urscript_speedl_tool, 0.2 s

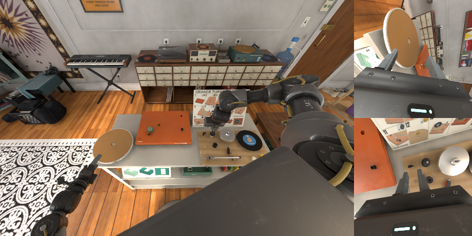R 216 621 468, 0 94 35, 100 0 0, 24. L -449 662 251, -1 38 93, 49 -80 33, 76. Base. Head -24 49. Camera 789, 0 75 66, 100 0 0

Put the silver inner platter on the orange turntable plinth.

speedl(in_tool([-0.003, 0.232, 0.000, -0.07, 0.00, 0.18]), a=5) # right
rq_move(200) # right
speedl(in_tool([0.000, 0.000, 0.000, 0.00, 0.00, 0.00]), a=5) # left
rq_move(79) # left
set_base([0.000, 0.000, 0.00])
set_head([0.00, 0.00])
